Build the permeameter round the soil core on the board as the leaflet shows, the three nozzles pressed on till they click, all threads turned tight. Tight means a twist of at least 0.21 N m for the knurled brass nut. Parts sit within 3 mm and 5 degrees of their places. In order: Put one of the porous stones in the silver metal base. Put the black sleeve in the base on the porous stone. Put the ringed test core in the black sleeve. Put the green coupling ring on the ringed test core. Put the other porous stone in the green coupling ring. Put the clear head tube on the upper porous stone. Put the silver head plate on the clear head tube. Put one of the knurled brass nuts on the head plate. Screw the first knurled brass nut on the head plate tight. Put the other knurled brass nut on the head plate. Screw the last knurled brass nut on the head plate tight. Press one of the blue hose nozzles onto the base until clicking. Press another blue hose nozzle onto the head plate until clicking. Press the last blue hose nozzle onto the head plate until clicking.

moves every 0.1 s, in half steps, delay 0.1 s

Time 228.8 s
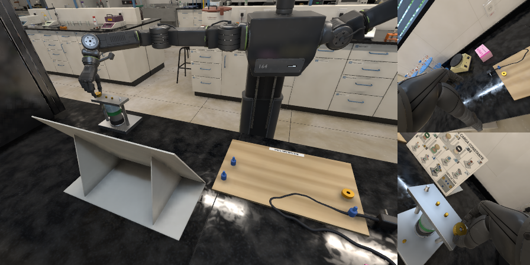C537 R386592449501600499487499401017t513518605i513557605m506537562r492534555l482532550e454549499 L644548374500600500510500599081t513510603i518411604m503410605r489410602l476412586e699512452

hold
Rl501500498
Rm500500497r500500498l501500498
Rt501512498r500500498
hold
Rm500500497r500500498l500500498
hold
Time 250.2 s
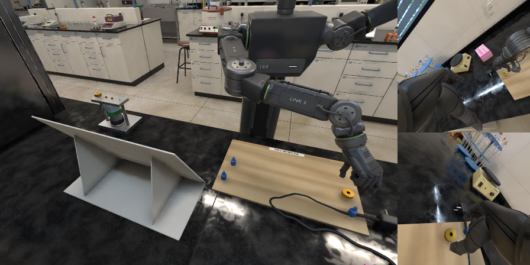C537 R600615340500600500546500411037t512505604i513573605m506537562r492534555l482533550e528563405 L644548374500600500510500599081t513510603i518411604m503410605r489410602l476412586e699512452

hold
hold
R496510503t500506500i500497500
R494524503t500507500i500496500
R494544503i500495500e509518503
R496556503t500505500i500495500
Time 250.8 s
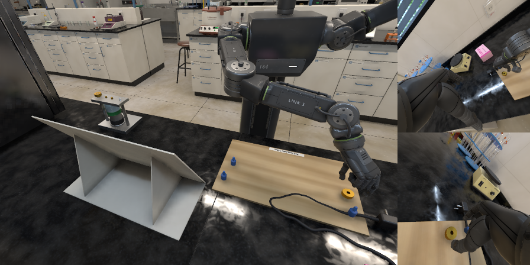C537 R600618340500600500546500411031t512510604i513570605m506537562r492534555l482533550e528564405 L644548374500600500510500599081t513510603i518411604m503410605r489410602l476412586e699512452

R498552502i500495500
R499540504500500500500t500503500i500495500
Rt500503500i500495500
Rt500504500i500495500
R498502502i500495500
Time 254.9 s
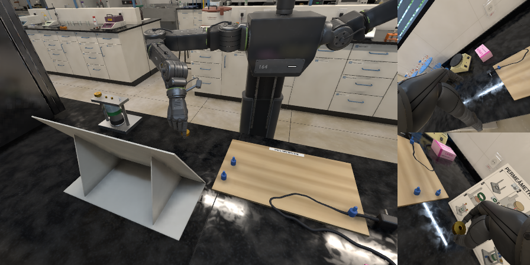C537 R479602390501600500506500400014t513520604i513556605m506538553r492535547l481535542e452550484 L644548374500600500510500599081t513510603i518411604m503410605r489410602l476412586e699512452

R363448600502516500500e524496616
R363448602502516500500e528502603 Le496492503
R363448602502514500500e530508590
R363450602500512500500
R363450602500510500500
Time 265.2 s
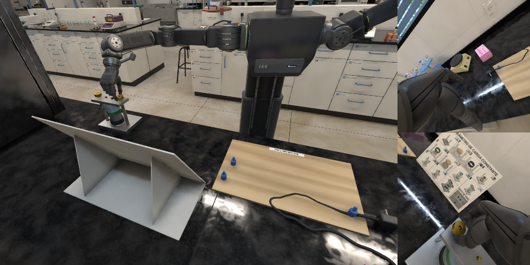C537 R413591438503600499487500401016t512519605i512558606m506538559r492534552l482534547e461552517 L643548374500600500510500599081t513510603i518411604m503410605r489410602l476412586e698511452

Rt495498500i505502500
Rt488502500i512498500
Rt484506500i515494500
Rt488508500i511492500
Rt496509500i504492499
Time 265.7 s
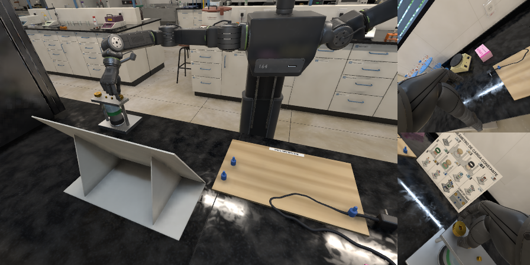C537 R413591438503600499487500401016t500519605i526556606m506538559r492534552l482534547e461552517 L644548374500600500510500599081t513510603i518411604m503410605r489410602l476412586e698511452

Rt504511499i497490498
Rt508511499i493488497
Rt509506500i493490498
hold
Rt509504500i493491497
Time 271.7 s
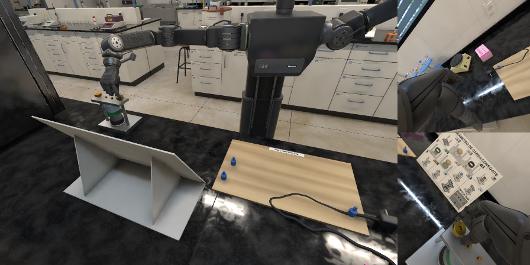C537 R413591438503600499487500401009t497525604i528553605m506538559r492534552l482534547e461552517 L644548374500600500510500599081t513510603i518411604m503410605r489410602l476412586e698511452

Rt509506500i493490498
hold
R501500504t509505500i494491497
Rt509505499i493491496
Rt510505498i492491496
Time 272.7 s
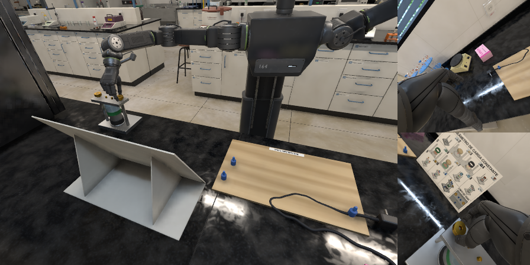C537 R413592438503600499487500401015t510520605i514557606m506538559r492534552l482534547e461552517 L644548374500600500510500599081t513510603i518411604m503410605r489410602l476412586e698511452

Rt503497500i498502500
Rt502496500i499504500
Rt499497499i502503499
Rt492499500i508500500
Rt485503500i513496500
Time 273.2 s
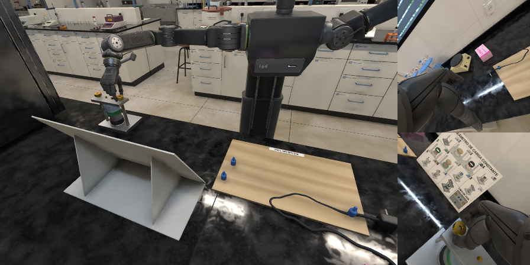C537 R413592438503600499487500401020t513516604i513560605m506538559r492534552l482534547e461552517 L644548374500600500510500599081t513510603i518411604m503410605r489410602l476412586e698511452

Rt484507500i514493500
Rt490509500i508492500
Rt500510500i501491499
Rt507511500i495489498
Rt509511499i493488497
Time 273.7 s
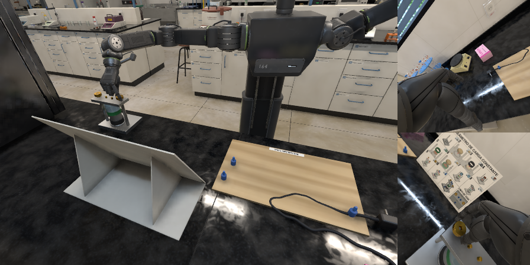C537 R413592438503600499487500401007t498526605i528553606m506538559r492534552l482534547e461552517 L644548374500600500510500599081t513510603i518411604m503410605r489410602l476412586e698511452

Rt508505499i493490497
Rt509504500i493491497
Rt510504499
Rt510505499i493491496
Rt511506498i493491496
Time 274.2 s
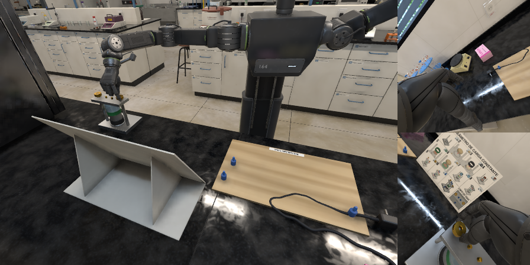C537 R413592438503600499487500401008t501525604i524554606m506538559r492534552l482534547e461552517 L644548374500600500510500599081t513510603i518411604m503410605r489410602l476412586e698511452

Rt511506498i492491496
Rt511508498i493490497
Rt511509498i495489497
hold
Rt504498500i498500500
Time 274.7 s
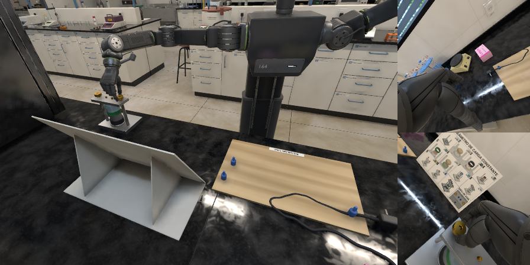C537 R413592438503600499487500401014t511521605i513557606m506538559r492534552l482534547e461552517 L644548374500600500510500599081t513510603i518411604m503410605r489410602l476412586e698511452

Rt503495500i499503500
Rt501495499
Rt495497499i505502499
Rt488502500i512498500
Rt484506500i515494500
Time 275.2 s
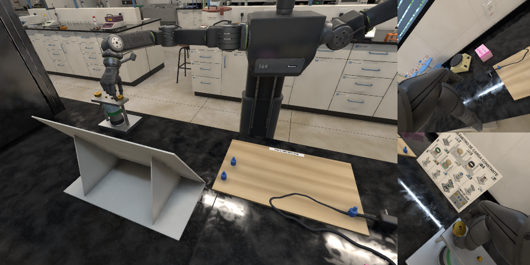C537 R413592438503600499487500401020t510516604i515560605m506538559r492534552l482534547e461552517 L644548374500600500510500599081t513510603i518411604m503410605r489410602l476412586e698511452

Rt488509500i511493500
Rt496509500i504492499
Rt504510500i497490498
Rt508511499i493488497
Rt509506500i493490498
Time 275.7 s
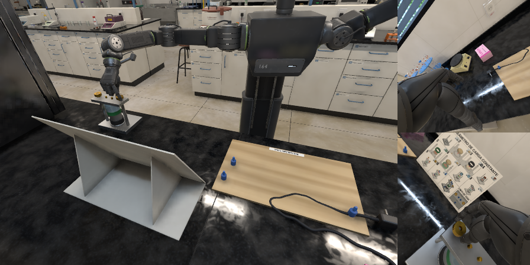C537 R413592438503600499487500401006t499527605i528552605m506538559r492534552l482534547e461552517 L644548374500600500510500599081t513510603i518411604m503410605r489410602l476412586e698511452

hold
Rt509504500i494491497
Rt510505499i493491496
Rt510505498i492491496
Rt511506498i492491496
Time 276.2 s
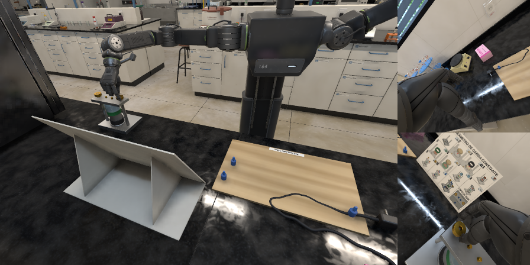C537 R413592438503600499487500401009t502525605i523554606m506538559r492534552l482534547e461552517 L644548374500600500510500599081t513510603i518411604m503410605r489410602l476412586e698511452

Rt511507498i493490497
Rt511509498i495490497
Rt509510497i497489497
Rt505499500i498500500
Rt503496500i498503500
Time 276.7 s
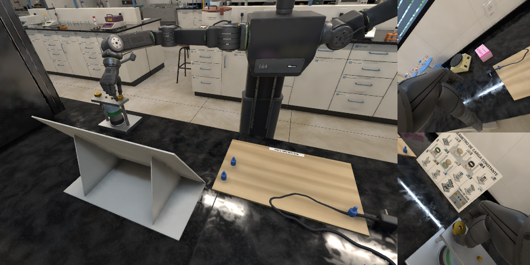C537 R413592438503600499487500401014t512521605i513556606m506538559r492534552l482534547e461552517 L644548374500600500510500599081t513510603i518411604m503410605r489410602l476412586e698511452

Rt502495500i499504500
Rt497497499i502502499
Rt490500500i509500500
Rt485505500i514496500
Rt485508500i513493500
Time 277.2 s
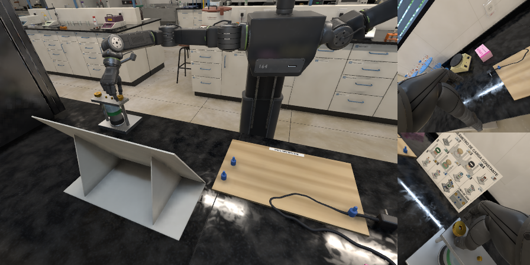C537 R413592438503600499487500401020t507516605i518560606m506538559r492534552l482534547e461552517 L644548374500600500510500599081t513510603i518411604m503410605r489410602l476412586e698511452

Rt492508500i507492500
Rt501510500i500490499
Rt508511499i495488497
Rt509510499i493488497
Rt508505499i493491497
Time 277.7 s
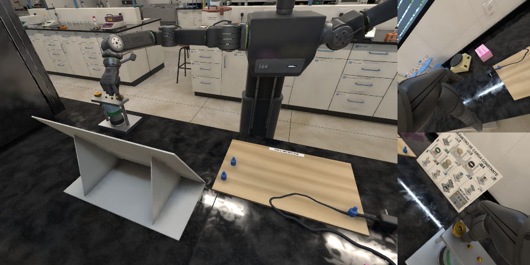C537 R413592438503600499487500401005t499527605i528551606m506538559r492534552l482534547e461552517 L644548374500600500510500599081t513510603i518411604m503410605r489410602l476412586e698511452

Rt509504500
Rt510504499i493492496
Rt511505498i493492496
Rt511506498i492491496
Rt511507498i492491497
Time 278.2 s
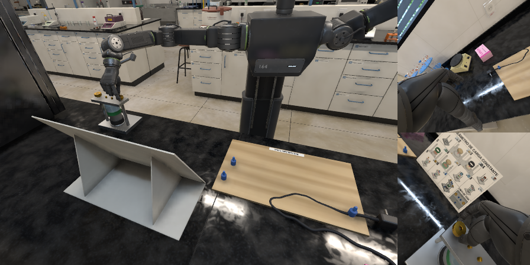C537 R413592438503600499487500401010t503524604i522555606m506538559r492534552l482534547e461552517 L644548374500600500510500599081t513510603i518411604m503410605r489410602l476412586e698511452

Rt510508498i493490497
Rt510510497
hold
Rt503498500i499501500
Rt502495500i499504500
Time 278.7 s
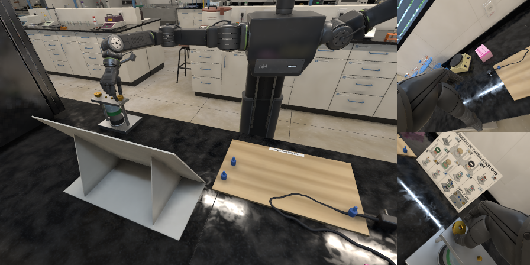C537 R413592438503600499487500401014t513520604i513556605m506538559r492534552l482534547e461552517 L643548374500600500510500599081t513510603i518411604m503410605r489410602l476412586e698511452

Rt499496500i500504500
Rt493498500i506502500
Rt487502500i513497500
Rt484507500i515493500
Rt489508500i510492500
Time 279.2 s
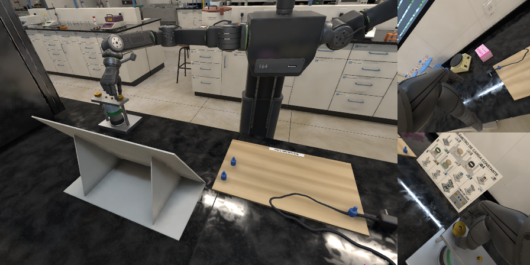C537 R413592438503600499487500401019t504517605i522559606m506538559r492534552l482534547e461552517 L644548374500600500510500599081t513510603i518411604m503410605r489410602l476412586e698511452

Rt497509500i502492499
Rt506511500i496490498
Rt509511499i493488497
Rt509506500i494490498
Rt508505499i493491497
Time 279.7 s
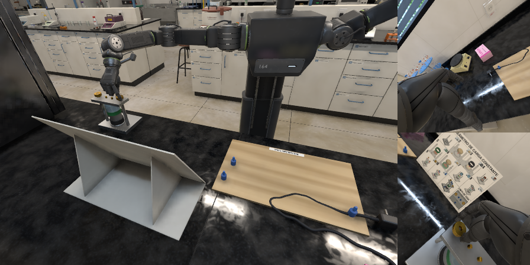C537 R413592438503600499487500401005t500527605i527552606m506538559r492534552l482534547e461552517 L644548374500600500510500599081t513510603i518411604m503410605r489410602l476412586e698511452

Rt509505499
Rt510505498i492491496
Rt510506498i492491496
Rt511507498i492491496
Rt511509498i493490497
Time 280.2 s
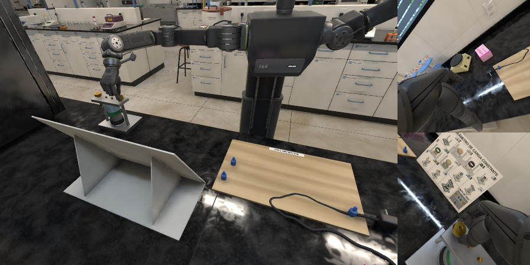C537 R413592438503600499487500401012t504522604i520555606m506538559r492534552l482534547e461552517 L644548374500600500510500599081t513510603i518411604m503410605r489410602l476412586e698511452

Rt510510497
Rt509511497i498489497
Rt503499500i498500500
Rt502496500i498503500
Rt501496500i499504500
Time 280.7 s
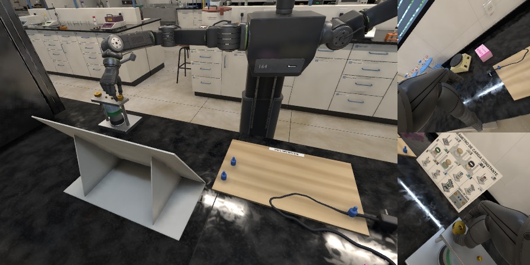C537 R413592438503600499487500401016t513519605i512557606m506538559r492534552l482534547e461552517 L643548374500600500510500599081t513510603i518411604m503410605r489410602l476412586e698511452

Rt497497499i504502499
Rt489501500i510499500
Rt484505500i515495500
Rt485508500i512493500
Rt494509499i506492499
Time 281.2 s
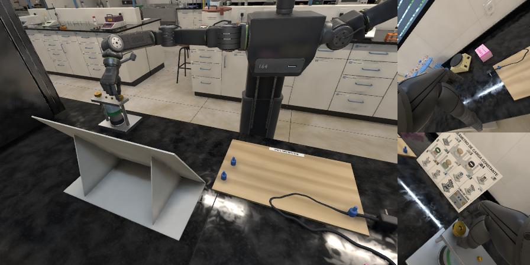C537 R413592438503600499487500401017t501519605i525557606m506538559r492534552l482534547e461552517 L644548374500600500510500599081t513510603i518411604m503410605r489410602l476412586e698511452

Rt503510499i498490498
Rt509511499i494488497
Rt509506500i493490497
Rt508505500
Rt509504500i493491497
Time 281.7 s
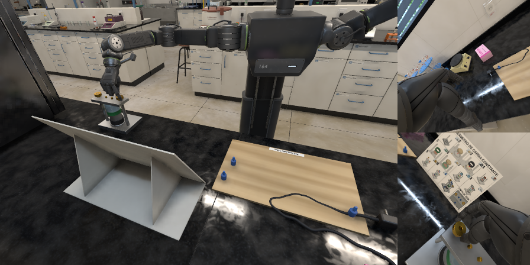C537 R413592438503600499487500401005t500527604i527552605m506538559r492534552l482534547e461552517 L644548374500600500510500599081t513510603i518411604m503410605r489410602l476412586e698511452

Rt510505499i493491497
Rt510505499i492491497
Rt511506498i492491496
Rt511508498i492490497
Rt511509497
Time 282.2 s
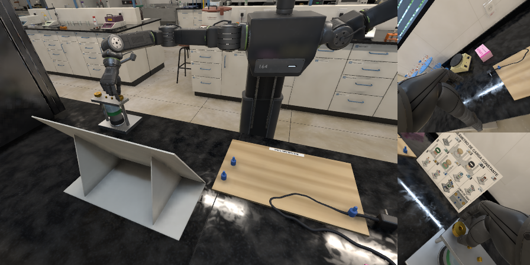C537 R413592438503600499487500401013t506522605i519556606m506538559r492534552l482534547e461552517 L644548374500600500510500599081t513510603i518411604m503410605r489410602l476412586e698511452

Ri496489497
Rt505500499i498499499
Rt503497500i499502500
Rt502496500i500504500
Rt498497500i501503500
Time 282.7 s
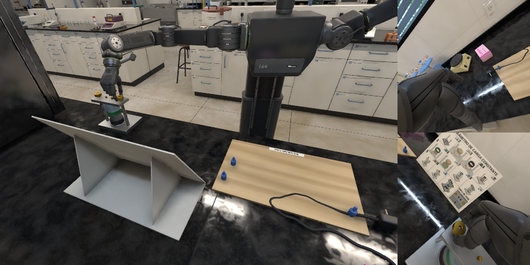C537 R413592438503600499487500401018t513518604i512558606m506538559r492534552l482534547e461552517 L644548374500600500510500599081t513510603i518411604m503410605r489410602l476412586e698511452

Rt491499500i507501500
Rt485503500i513496500
Rt485507500i515493500
Rt491509500i509492499
Rt500510500i501491499
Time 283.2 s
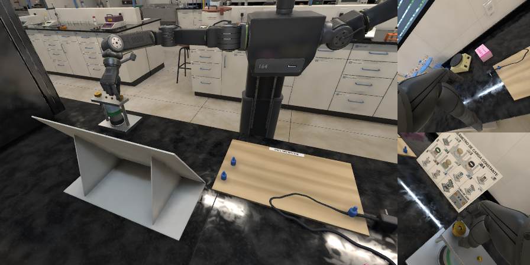C537 R413592438503600499487500401015t498520605i527556606m506538559r492534552l482534547e461552517 L644548374500600500510500599081t513510603i518411604m503410605r489410602l476412586e698511452

Rt506511500i494489498
Rt508511499i492488497
Rt508505500i493490497
R501500504t509505500i494491497
Rt510504499i494491497
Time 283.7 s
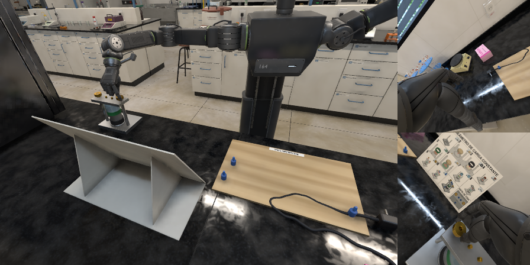C537 R413592438503600499487500401006t500527605i526552606m506538559r492534552l482534547e461552517 L644548374500600500510500599081t513510603i518411604m503410605r489410602l476412586e698511452

Rt510505498i493491496
Rt511506498i492491496
Rt511507498i492491496
Rt511508498i493490497
Rt509510497i495489497
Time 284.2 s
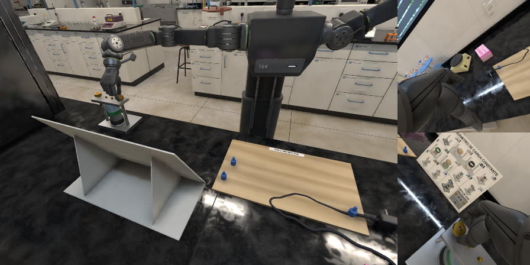C537 R413592438503600499487500401014t507521605i517556606m506538559r492534552l482534547e461552517 L644548374500600500510500599081t513510603i518411604m503410605r489410602l476412586e698511452

Rt508511497
Rt503499500i498500500
Rt501496500i499503500
Rt500496500i500503500
Rt494498499i505502499
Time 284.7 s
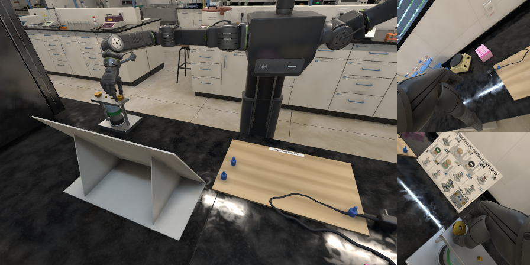C537 R413592438503600499487500401018t514518605i512559606m506538559r492534552l482534547e461552517 L644548374500600500510500599081t513510603i518411604m503410605r489410602l476412586e698511452

Rt488501500i512498500
Rt484506500i515494500
Rt488508500i511492500
Rt496509500i504492499
Rt504510499i497490498
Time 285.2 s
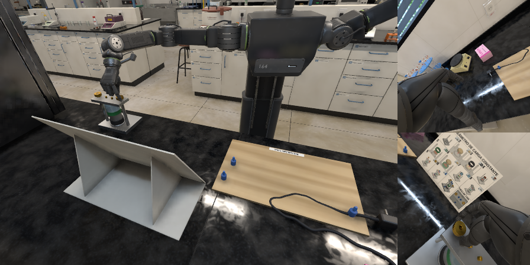C537 R413592438503600499487500401012t497522605i528554606m506538559r492534552l482534547e461552517 L644548374500600500510500599081t513510603i518411604m503410605r489410602l476412586e698511452

Rt508511499i493488497
Rt509506500
Ri493491497
Rt509504500i493491497
Rt510505499i493491497
Rt510505498i492491496
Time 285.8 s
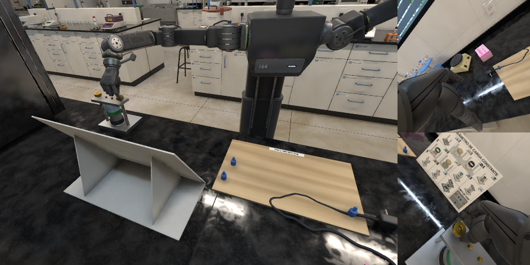C537 R413592438503600499487500401007t501526605i525553606m506538559r492534552l482534547e461552517 L644548374500600500510500599081t513510603i518411604m503410605r489410602l476412586e698511452

Rt511506498i492491497
Rt512507498i493490497
Ri495489497
Rt509510497
Rt505499499i498499499
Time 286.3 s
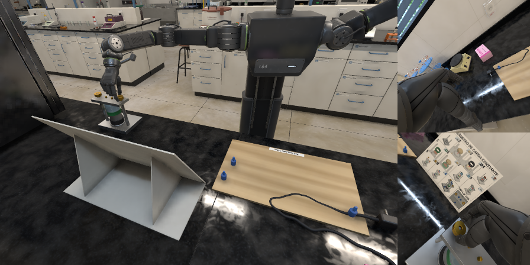C537 R413592438503600499487500401014t509521605i515557606m506538559r492534552l482534547e461552517 L644548374500600500510500599081t513510603i518411604m503410605r489410602l476412586e698511452

Rt503496500i498502500
Rt502495500i499504500
Rt497497500i502502500
Rt490500500i509500500
Rt485505500i514495500
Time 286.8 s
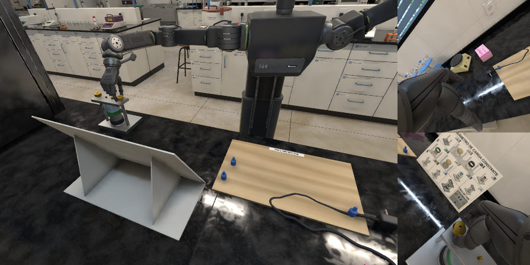C537 R413592438503600499487500401020t513516604i513560606m506538559r492534552l482534547e461552517 L644548374500600500510500599081t513510603i518411604m503410605r489410602l476412586e698511452

Rt485508500i513493500
Rt492508500i507492499
Rt501510499i499490498
Rt508511499i494489497
Rt509510499i493488497
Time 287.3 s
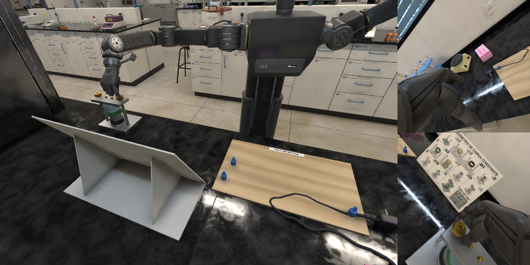C537 R413592438503600499487500401008t497525605i528553606m506538559r492534552l482534547e461552517 L644548374500600500510500599081t513510603i518411604m503410605r489410602l476412586e698511452

Rt509504500i494491497
Rt509504500i494491497
Rt510504500i493491497
Rt511504499i493491497
Rt511505498i492491496
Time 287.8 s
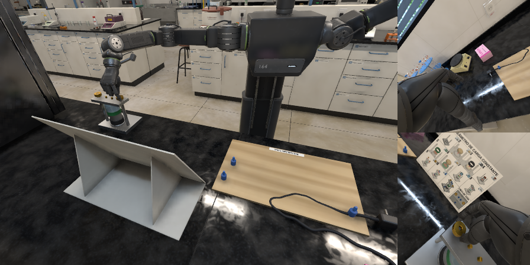C537 R413592438503600499487500401007t501526604i524554606m506538559r492534552l482534547e461552517 L644548374500600500510500599081t513510603i518411604m503410605r489410602l476412586e698511452

Rt512506497i493490496
Rt511508498i494490497
Rt509509498i496489497
Rt507510497
Rt503497500i498501500
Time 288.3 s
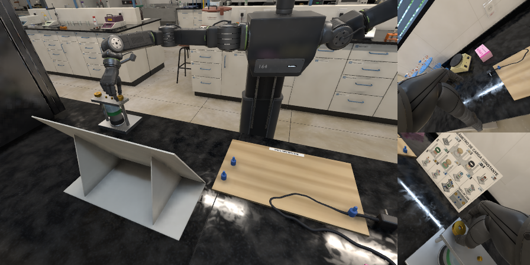C537 R413592438503600499487500401014t511521604i514556606m506538559r492534552l482534547e461552517 L644548374500600500510500599081t513510603i518411604m503410605r489410602l476412586e698511452

Rt502495500i499504500
Rt500495500i500504500
Rt494498500i507502500
Rt487502500i513497500
Rt484507500i515493500
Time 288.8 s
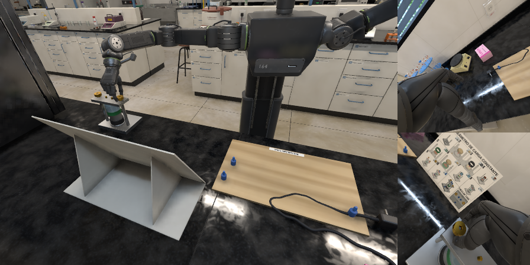C537 R413592438503600499487500401021t512516604i514560606m506538559r492534552l482534547e461552517 L644548374500600500510500599081t513510603i518411604m503410605r489410602l476412586e698511452

Rt489509500i510492500
Rt497509500i502491499
Rt505511500i495489498
Rt509511499i493488497
Rt509506500i493490497
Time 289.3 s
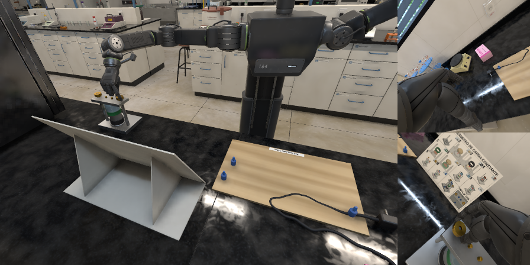C537 R413592438503600499487500401006t498527605i528552606m506538559r492534552l482534547e461552517 L644548374500600500510500599081t513510603i518411604m503410605r489410602l476412586e698511452

Ri494491497
Rt509505499i493491496
Rt510505498i493491496
Rt511505498i492491496
Rt511507498i492491497
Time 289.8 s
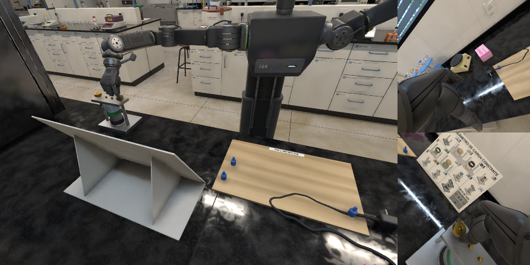C537 R413592438503600499487500401009t502525605i524554606m506538559r492534552l482534547e461552517 L644548374500600500510500599081t513510603i518411604m503410605r489410602l476412586e698511452

Rt512508498i493490497
Ri495489497
Rt508510497
Rt504499499i498500499
Rt503496500i499503500
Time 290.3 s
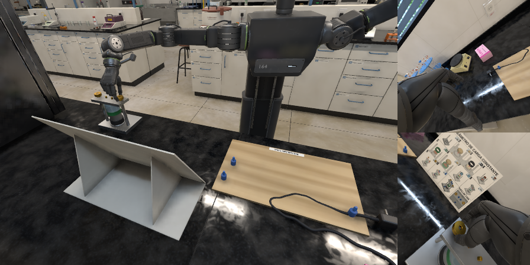C537 R413592438503600499487500401014t512521605i513556606m506538559r492534552l482534547e461552517 L644548374500600500510500599081t513510603i518411604m503410605r489410602l476412586e698511452

Rt501496500i499504500
Rt496497500i503502500
Rt488501500i510499500
Rt484505500i515495500
Rt486508500i513493500
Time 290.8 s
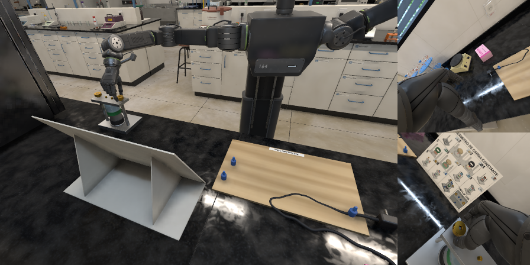C537 R413592438503600499487500401020t509516605i516560606m506538559r492534552l482534547e461552517 L644548374500600500510500599081t513510603i518411604m503410605r489410602l476412586e698511452

Rt494509500i505492499
Rt503510499i498490498
Rt508511499i493488497
Rt509506500
Rt509505500
